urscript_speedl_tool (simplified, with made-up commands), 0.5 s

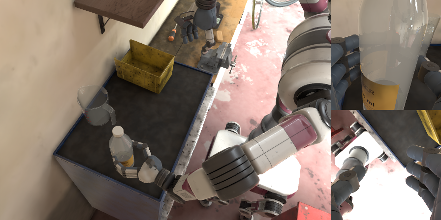R 137 575 657, 1 100 0, -55 0 83, 53, tips 0 -36 145, 23 35 146, 0 35 146, -23 35 146. L -101 844 379, -84 0 54, 54 0 84, 67, tips 0 46 145, 23 -39 147, 0 -39 147, -23 -39 147. Camera 957, 4 83 56, 100 -5 0

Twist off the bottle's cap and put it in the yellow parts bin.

right: speedl(in_tool([0.010, 0.002, 0.005, 0.00, 0.00, 0.19]), a=5)
right: rq_move(146)
right: set_thumb([0.000, 0.000, 0.000])
right: set_index([0.000, 0.000, 0.000])
right: set_middle([0.000, 0.000, 0.000])
right: set_ring([0.000, 0.000, 0.000])
left: speedl(in_tool([0.033, 0.053, -0.006, -0.09, 0.00, 0.00]), a=5)
left: rq_move(148)
left: set_thumb([0.000, 0.000, 0.000])
left: set_index([0.000, 0.000, 0.000])
left: set_middle([0.000, 0.000, 0.000])
left: set_ring([0.000, 0.000, 0.000])
